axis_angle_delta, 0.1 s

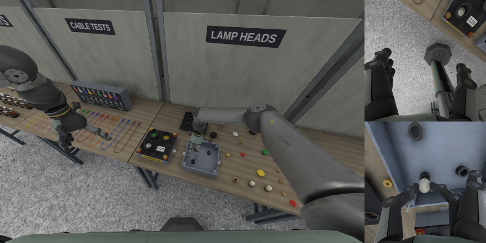R 598 -102 64, 0 -1 -100, -93 38 0, 18, tips 0 -20 145, 23 89 140, 0 15 146, -23 86 142. L 425 382 390, -1 0 -100, 17 -98 0, 126, tips 0 76 145, 23 -74 147, 0 -74 147, -23 -74 147. Base. Camera 136 2 802, 69 -1 -73, -1 -100 0

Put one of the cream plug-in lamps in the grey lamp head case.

right position: -0.1 0.0 -1.4; gripper: 0.3; thumb: 0.0 0.9 -0.3; index: 0.0 0.0 0.0; middle: 0.0 -1.6 -0.7; ring: 0.0 0.0 0.0
left position: 0.0 -0.1 0.0
base: 0.0 0.0 0.0
